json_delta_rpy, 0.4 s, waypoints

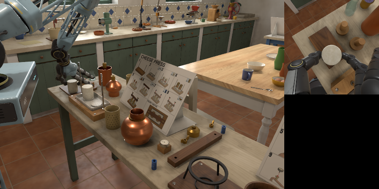R 286 639 70, 12 48 -87, 97 -25 -1, 57, tips 0 -41 176, 30 125 157, 0 39 178, -30 125 157. Camera 336 -713 580, 26 87 -42, 96 -28 0

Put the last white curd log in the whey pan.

{"arm": {"position": {"x": 0.2, "y": 0.3, "z": 23.4}, "grip": 0.26, "thumb": {"thumb_x": 0.0, "thumb_y": 12.1, "thumb_z": -2.9}, "index": {"index_x": 0.0, "index_y": -7.0, "index_z": 6.0}, "middle": {"middle_x": 0.0, "middle_y": -18.5, "middle_z": -4.9}, "ring": {"ring_x": 0.0, "ring_y": -8.9, "ring_z": 6.8}}}
